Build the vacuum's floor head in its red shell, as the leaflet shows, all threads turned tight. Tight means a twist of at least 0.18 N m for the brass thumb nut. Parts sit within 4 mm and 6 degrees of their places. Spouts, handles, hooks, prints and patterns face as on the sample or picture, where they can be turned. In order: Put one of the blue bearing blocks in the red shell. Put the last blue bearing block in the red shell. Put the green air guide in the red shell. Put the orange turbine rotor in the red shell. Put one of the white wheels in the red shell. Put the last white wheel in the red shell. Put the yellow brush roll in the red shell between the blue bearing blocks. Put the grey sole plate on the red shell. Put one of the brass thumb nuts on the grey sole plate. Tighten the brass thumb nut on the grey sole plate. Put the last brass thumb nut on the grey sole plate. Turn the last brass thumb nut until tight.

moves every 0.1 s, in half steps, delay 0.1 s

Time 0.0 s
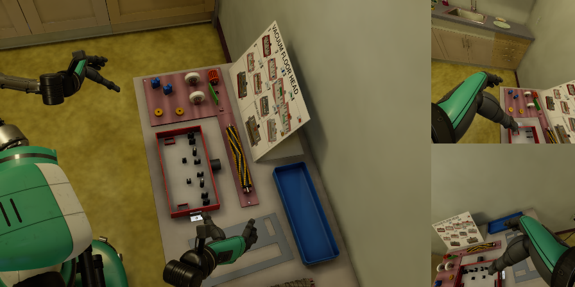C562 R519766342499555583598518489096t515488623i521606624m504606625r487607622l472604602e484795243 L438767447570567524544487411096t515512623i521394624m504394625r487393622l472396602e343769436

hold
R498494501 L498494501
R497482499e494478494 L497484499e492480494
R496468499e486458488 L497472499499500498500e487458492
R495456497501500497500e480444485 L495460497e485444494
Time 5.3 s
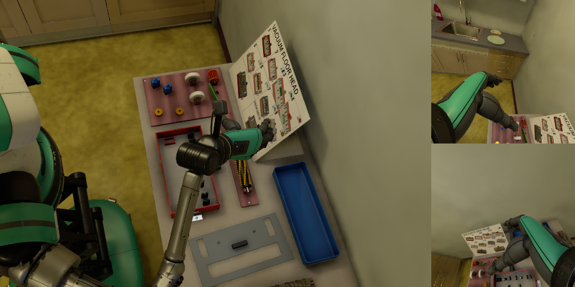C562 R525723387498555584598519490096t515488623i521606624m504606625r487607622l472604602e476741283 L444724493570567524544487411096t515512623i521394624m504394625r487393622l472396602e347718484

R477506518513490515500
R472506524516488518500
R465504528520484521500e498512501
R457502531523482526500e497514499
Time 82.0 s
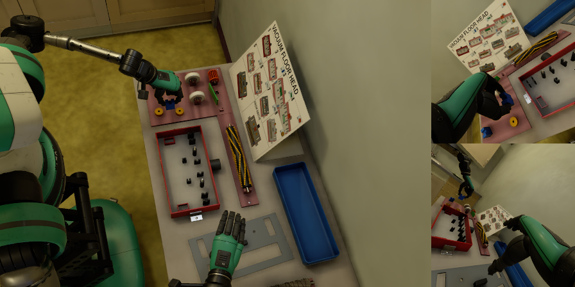C562 R519804345514577563517436575096t515488623i521606624m504606625r487607622l472604602e432789271 L478817454499600494402498479014t515473624i515434625m506455563r490457556l478459551e374770484

L518498400496502501500
L517498398496500501500
L517500398496500501500
L518500400496500499500
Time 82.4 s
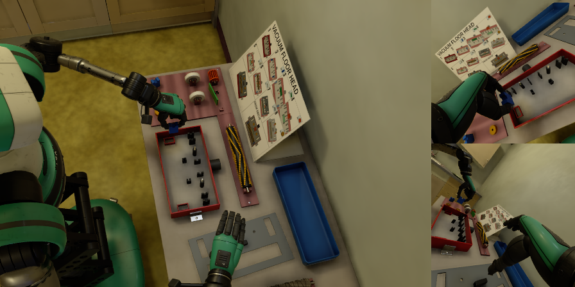C562 R519804345514577562517436575096t515488623i521606624m504606625r487607622l472604602e432789271 L482817432498600492402497479014t515473624i515434625m506455563r490457556l478459551e385783475

L516500400496500499500
L516500400496500501500
L516500400496500501500
L518500400494500502500
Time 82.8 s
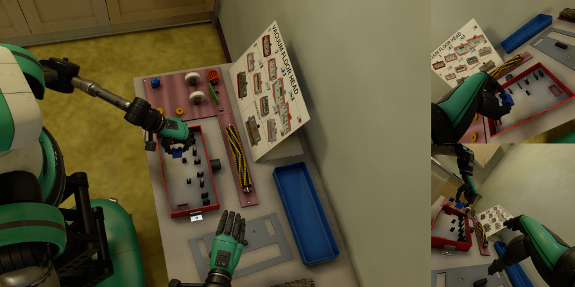C562 R519804345514577562517436575096t515488623i521606624m504606625r487607622l472604602e432789271 L485817410498599489402496479014t515473624i515434625m506455563r490457556l478459551e397792463

L517502398
L516508400496500499500
L515520405496500499500
L512534422496500499500
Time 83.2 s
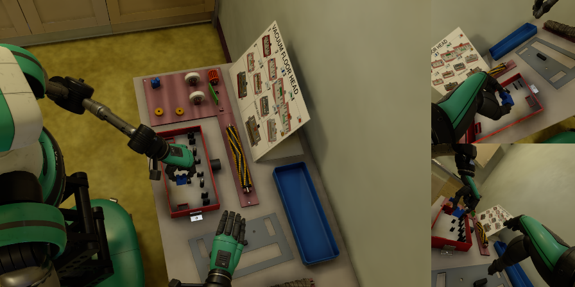C562 R519804345514577562517436575096t515488623i521606624m504606625r487607622l472604602e432789271 L489819389498599486402495479014t515473624i515434625m506455563r490457556l478459551e407796448

L508546453496500499500
L505548482496500499500e494506494
L501540496496500501500
L499524503
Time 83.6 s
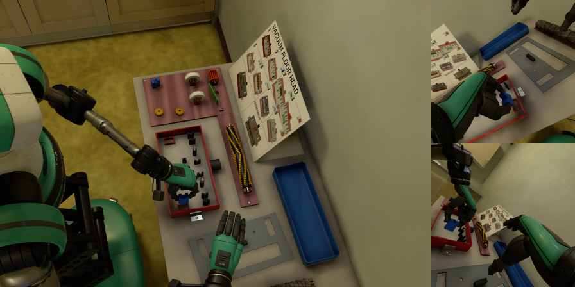C562 R519804345514577563517436575096t515488623i521606624m504606625r487607622l472604602e432789271 L491828379497599483402494480014t515473624i515434625m506455563r490457556l478459551e409799441

L499510503
hold
hold
hold
L500514500
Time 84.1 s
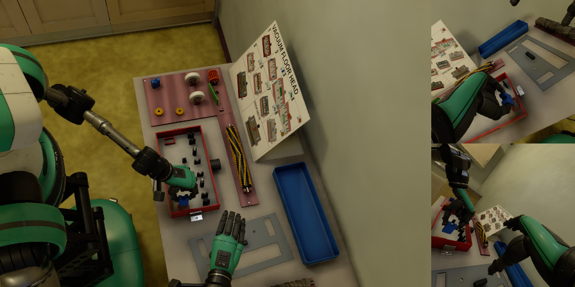C562 R519804345514577563517436575096t515488623i521606624m504606625r487607622l472604602e432789271 L491830379497598483402493480014t515473624i515434625m506455563r490457556l478459551e408799441

L500528500498502501500
L498536501
L498534501501502502500
L498524501
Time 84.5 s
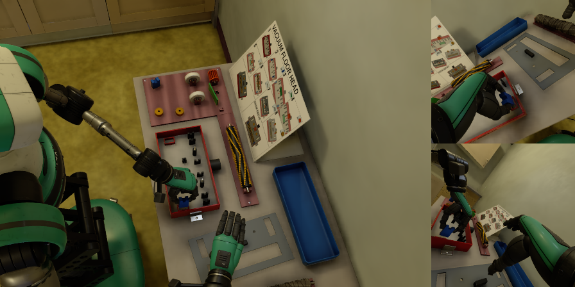C562 R519804345514577563517436575096t515488623i521606624m504606625r487607622l472604602e432789271 L490835380496598482402493480014t515473624i515434625m506455563r490457556l478459551e407799441

L500512500500500500500
L500508500
L500508500
L501506504
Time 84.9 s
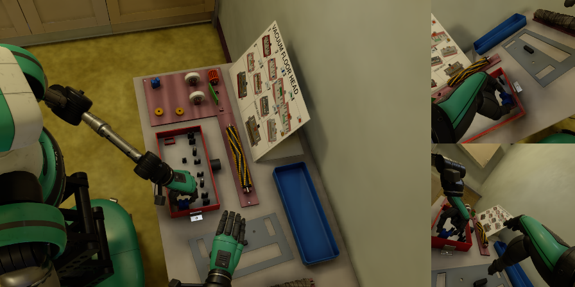C562 R519804345514577563517436575096t515488623i521606624m504606625r487607622l472604602e432789271 L490839380496598482402492481014t515473624i515434625m506455563r490457556l478459551e406800441

L504502505
L503500501510500497500
L498500494519498494500
L497502490523498493500
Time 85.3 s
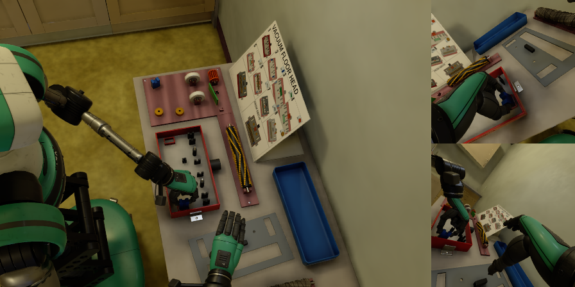C562 R519804345514577563517436575096t515488623i521606624m504606625r487607622l472604602e432789271 L490840380497599487402495481014t515473624i515434625m506455563r490457556l478459551e407800440

L499504490521500493500
L499506492513500496500
L499506496
hold
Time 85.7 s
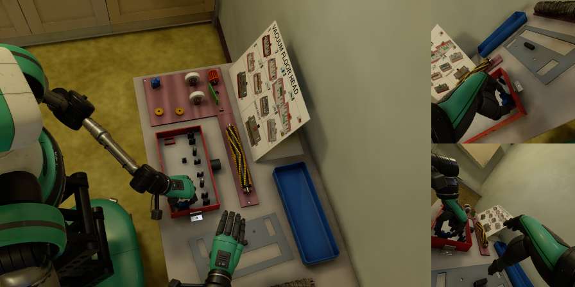C562 R519804345514577563517436575096t515488623i521606624m504606625r487607622l472604602e432789271 L490841379501600499402501480014t515474624i515434625m506455563r490457556l478459551e408800437

hold
hold
L500504500
L500510500
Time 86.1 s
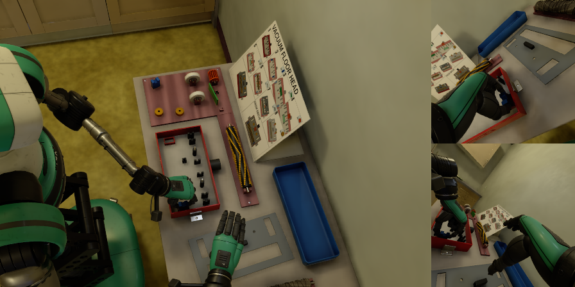C562 R519804345514577563517436575096t515488623i521606624m504606625r487607622l472604602e432789271 L490842379501600499402501480014t515474624i515434625m506455563r490457556l478459551e408800437

L500512500
L500510500
hold
hold
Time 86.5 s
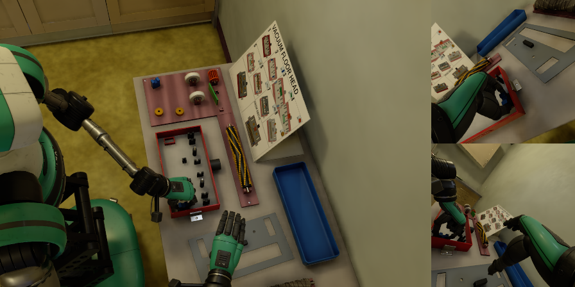C562 R519804345514577563517436575096t515488623i521606624m504606625r487607622l472604602e432789271 L490844379501600499402501480014t515474624i515434625m506455563r490457556l478459551e408800437

Lt501491498i501507498
Lt500497500i500503500
Lt500501500i500499500
Lt500501500i500499500
Lt500502500i500498500
Lt500502500i500498500
Lt500504500i500496500
Lt500504500i500497500m500500501r500501501l500500501
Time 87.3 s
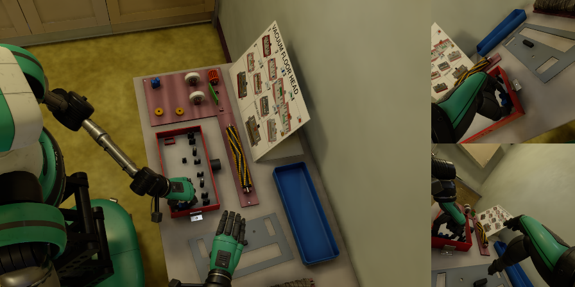C562 R519804345514577563517436575096t515488623i521606624m504606625r487607622l472604602e432789271 L490844379501600499402501480018t514476624i515431625m506455563r490457556l478459551e407800437

Li500497500m500501505r500502504l500501503
Lm500502507
Lt501501500m500501507
Lr500500502l500500502
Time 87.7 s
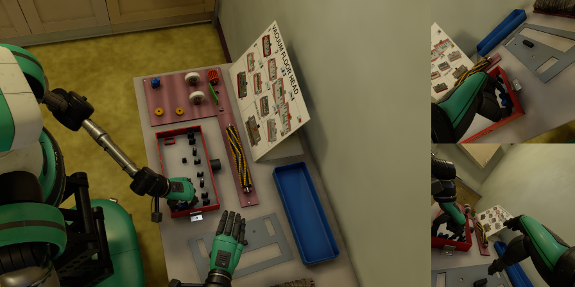C562 R519804345514577563517436575096t515488623i521606624m504606625r487607622l472604602e432789271 L490844379501600499402501480022t514479624i515428625m506457568r490459559l478460554e407800437

Lt501501500r500500502
hold
Lr500500502l501500502
L500496500t500503500i500498500m500500501r500501503
L500476500m500500502
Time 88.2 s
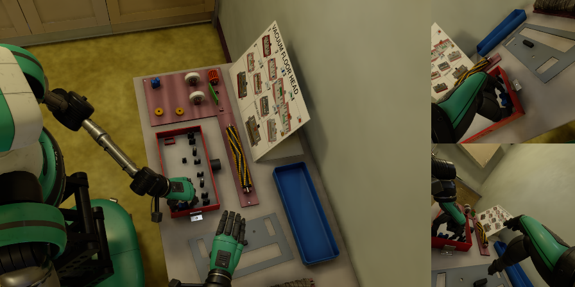C562 R519804345514577563517436575096t515488623i521606624m504606625r487607622l472604602e432789271 L490844379501600499402501480023t515479624i515427625m506456571r490459562l478460556e407800437

L498450501m500500502r500501503l500500502e515492506
L497422503501498502500t500501500m500500502r500500502
L496404512501496502500m500500502r500500502
L490412539501494502500t500499500l500501501
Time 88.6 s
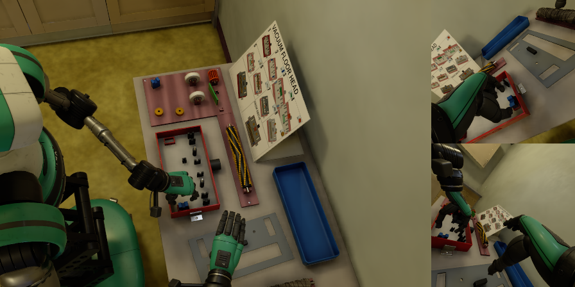C562 R519804345514577563517436575096t515488623i521606624m504606625r487607622l472604602e432789271 L490831379501600499402501479026t515482624i515425625m506456573r490460565l478460558e410799438

L483434571500492500500
L477462596500492500500e471490564
L474482605502492499500l501500501e457488573
L474494607503492501500e448484572
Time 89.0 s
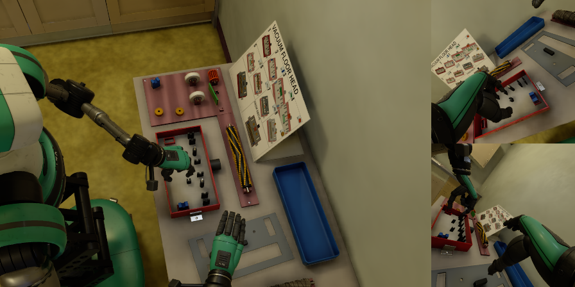C562 R519804345514577563517436575096t515488623i521606624m504606625r487607622l472604602e432789271 L486819395501600499404501473025t515481624i515425625m506457574r490460566l478461559e408797446

L476498607501492502500e443480569
L476500607500492500500e438476569
L474500607500492500500e436470567
L474500607500492500500e437462565
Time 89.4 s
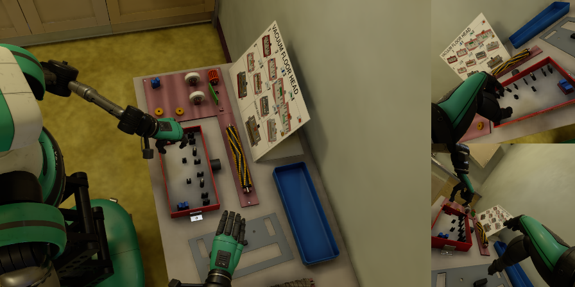C562 R519804345514577563517436575096t515488623i521606624m504606625r487607622l472604602e432789271 L481819418501600499405501467025t515481624i515425625m506457574r490460566l479461560e395793461

L474500607501492502500e438454560
L474500607503492501500e436448557
L474498605502492499500e438440554
L474500605500492500500
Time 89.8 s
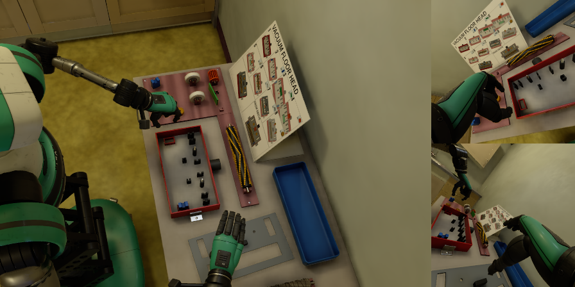C562 R519804345514577563517436575096t515488623i521606624m504606625r487607622l472604602e432789271 L475818442501600500407500462025t515481624i515425625m506457574r490460566l479461560e381783475

L474502607500492500500
L475500609500492500500
L474500607500492500500
L474500607501490502500e467400534
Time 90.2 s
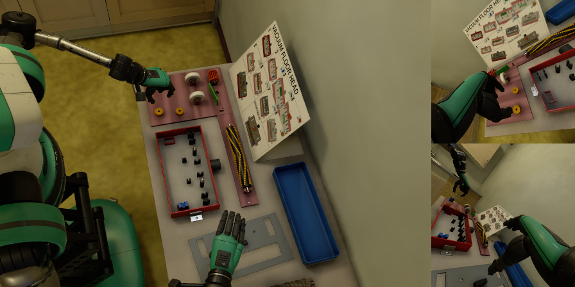C562 R519804345514577563517436575096t515488623i521606624m504606625r487607622l472604602e432789271 L469819468501600499410500456025t515481624i515425625m506457574r490460566l479461560e366763487

L475502605503490501500e471416522
L475506605502492499500e466466500
L474518601500492500500
L479532578500492500500
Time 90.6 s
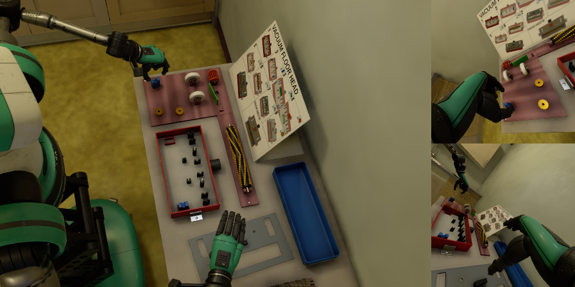C562 R519804345514577563517436575096t515488623i521606624m504606625r487607622l472604602e432789271 L464820487500600500413500451025t515481624i515425625m506457574r490460566l479461560e361752489

L490540545502492499500
L495540518503492501500
L499530504
L502516499500498500500e504502501
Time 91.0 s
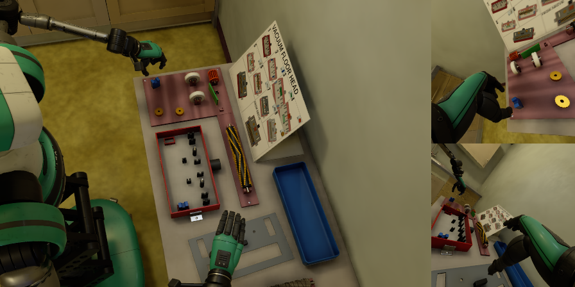C562 R519804345514577563517436575096t515488623i521606624m504606625r487607622l472604602e432789271 L462828496500600500415500447025t515481624i515425625m506456574r490460566l479461560e359755487

L499504498
hold
hold
L499522498
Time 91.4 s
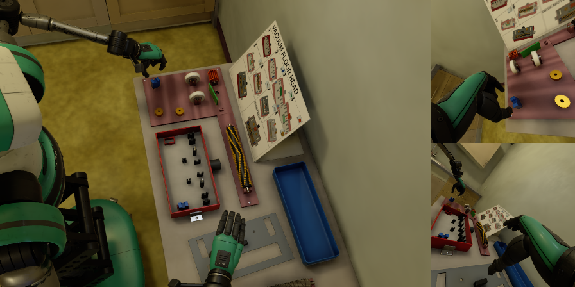C562 R519804345514577563517436575096t515488623i521606624m504606625r487607622l472604602e432789271 L462829496500600500416500446025t515481624i515425625m506456574r490460566l479461560e359755487

L499544496
L499548498
L500542500
L502532499
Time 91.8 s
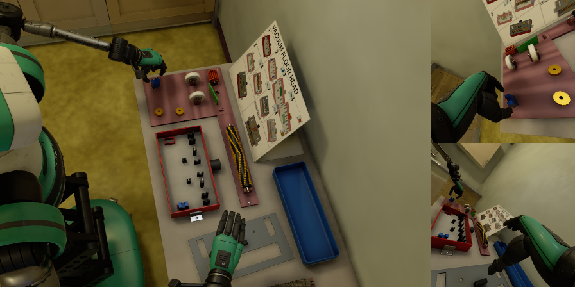C562 R519804345514577563517436575096t515488623i521606624m504606625r487607622l472604602e432789271 L461837496500600500416500446025t515481624i515425625m506456574r490460566l479461560e360760486

L502524499
L499518498
L498512501
L500504500500502500500
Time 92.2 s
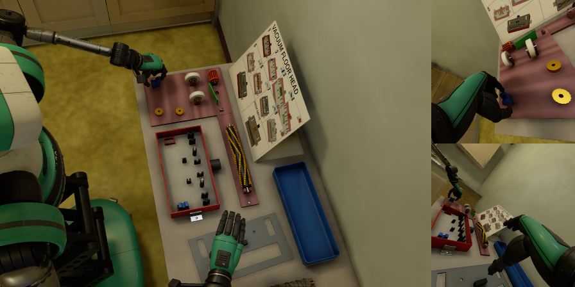C562 R519804345514577563517436575096t515488623i521606624m504606625r487607622l472604602e432789271 L461842496500600500416500446025t515481624i515425625m506456574r490460566l479461560e361765484

L500500500
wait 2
Lt500497500i500502500
Lt500495500i500504500
Li500504500
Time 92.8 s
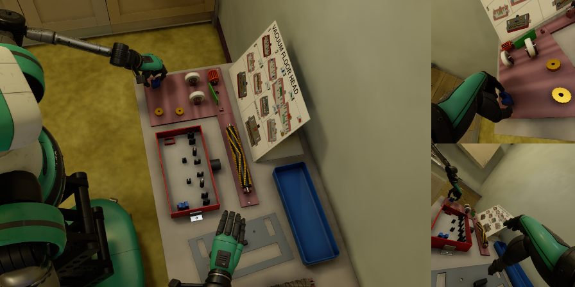C562 R519804345514577563517436575096t515488623i521606624m504606625r487607622l472604602e432789271 L461843496500600500415500447025t515481624i515425625m506456574r490460566l479461560e361765484

Lt500496500i500504500
Lt500496500i500504500
Lt500496500i500504500
Lt500496500i500504500
